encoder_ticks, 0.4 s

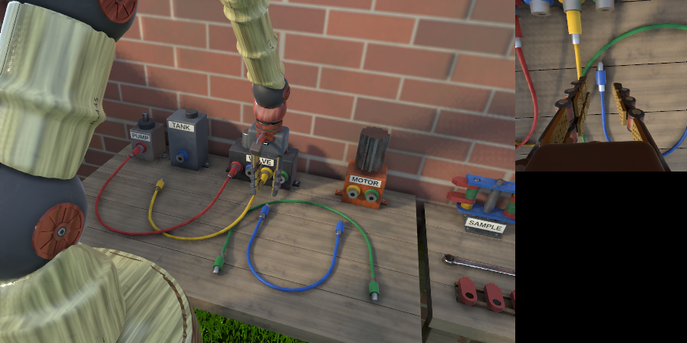R joints 9 33 29 84 1 30 -9, 646 -91 97, 6 0 -100, -1 -100 0, 36. Torso joints 352. Base. Camera -181 -309 693, 81 24 -54, 31 -95 4
2148,2419,2384,3007,2063,2391,1941,36,352,0,0,2048

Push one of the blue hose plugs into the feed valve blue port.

2150,2421,2383,3004,2055,2391,1945,36,352,0,0,2048
